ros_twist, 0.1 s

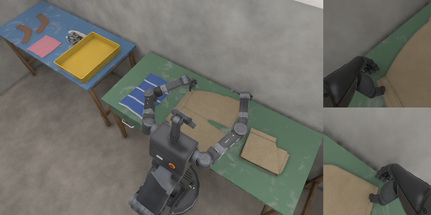R 773 -201 844, 0 0 -100, 100 0 0, 50, tips 15 15 124, 21 79 126, 4 80 125, -12 80 122, -27 82 109. L 661 221 843, -1 0 -100, -100 1 1, 49, tips 15 -15 124, 21 -79 126, 4 -79 125, -12 -80 122, -28 -82 109. Base. Camera -466 -373 2458, 42 36 -83, 59 -81 -6

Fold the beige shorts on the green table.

right_twist: {linear: {x: -0.003, y: -0.001, z: -0.063}, angular: {x: 0.00, y: 0.00, z: 0.00}}
right_gripper: {position: 0.050}
right_thumb: {thumb_x: 0.000, thumb_y: 0.000, thumb_z: 0.000}
right_index: {index_x: 0.000, index_y: 0.000, index_z: 0.000}
right_middle: {middle_x: 0.000, middle_y: 0.000, middle_z: 0.000}
right_ring: {ring_x: 0.000, ring_y: 0.000, ring_z: 0.000}
right_little: {little_x: 0.000, little_y: 0.000, little_z: 0.000}
left_twist: {linear: {x: 0.004, y: 0.002, z: -0.062}, angular: {x: 0.00, y: 0.00, z: 0.00}}
left_gripper: {position: 0.049}
left_thumb: {thumb_x: 0.000, thumb_y: 0.000, thumb_z: 0.000}
left_index: {index_x: 0.000, index_y: 0.000, index_z: 0.000}
left_middle: {middle_x: 0.000, middle_y: 0.000, middle_z: 0.000}
left_ring: {ring_x: 0.000, ring_y: 0.000, ring_z: 0.000}
left_little: {little_x: 0.000, little_y: 0.000, little_z: 0.000}
cmd_vel: {linear: {x: 0.000, y: 0.000}, angular: {z: 0.00}}
